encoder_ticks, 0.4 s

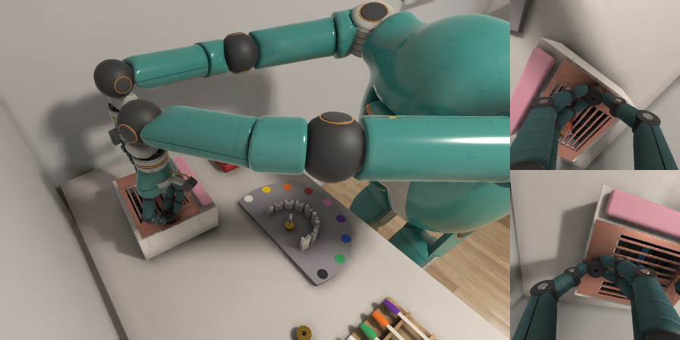R joints 95 35 -48 46 68 -98 -97, 660 -190 98, -1 1 -100, -55 84 1, 18, tips 0 -19 146, 12 16 147, -12 17 147. L joints 114 13 -88 31 -76 84 89, 623 -32 100, 0 -1 -100, 67 75 -1, 19, tips 0 19 145, 12 -18 147, -12 -17 146. Torso joints 428. Base. Camera 589 418 629, -24 -68 -69, -95 32 2
3124,2448,1500,2568,2826,938,948,18,0,-19,146,12,16,147,-12,17,147,3346,2193,1043,2398,1180,2998,3064,19,0,19,145,12,-18,147,-12,-17,146,428,0,0,2048

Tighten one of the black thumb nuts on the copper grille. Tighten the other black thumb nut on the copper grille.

3112,2448,1524,2588,2802,931,1533,3,0,-2,139,12,4,142,-12,2,141,3341,2191,1063,2394,1160,3005,2483,4,0,4,139,12,-4,142,-12,-6,142,428,0,0,2048
